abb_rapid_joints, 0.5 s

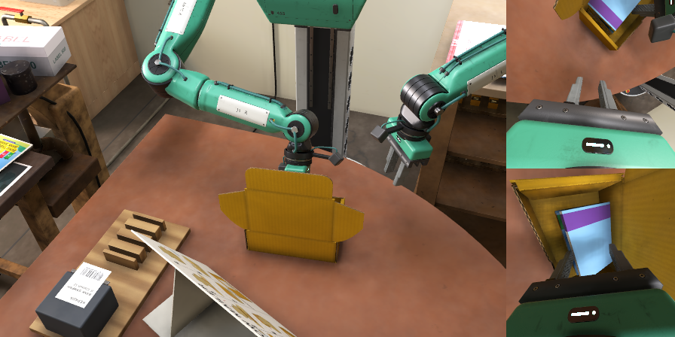R joints 60 10 -92 90 34 -78 -8, 578 66 79, 44 3 -90, 89 7 45, 70. L joints 91 59 -110 111 89 -64 -5, 532 282 202, 2 -17 -99, -83 -56 8, 32. Torso joints 704. Base. Camera 1429 283 1011, -70 -26 -67, -29 96 -7
T_ROB_R: MoveAbsJ [59.8,10.2,-92.2,89.6,33.5,-78.0,-7.9], vmax, fine, tool0;
T_ROB_R: g_MoveTo 70.3;
T_ROB_L: MoveAbsJ [91.4,58.8,-109.7,110.6,89.2,-64.2,-5.2], vmax, fine, tool0;
T_ROB_L: g_MoveTo 31.9;
Set_torso [704.4];
Set_base [0.0,0.0,0.0];

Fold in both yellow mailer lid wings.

T_ROB_R: MoveAbsJ [59.5,7.3,-87.1,78.8,53.2,-80.5,-20.5], vmax, fine, tool0;
T_ROB_R: g_MoveTo 79.5;
T_ROB_L: MoveAbsJ [91.8,55.3,-108.4,107.9,90.7,-65.3,-10.5], vmax, fine, tool0;
Set_base [0.1,-0.1,0.0];
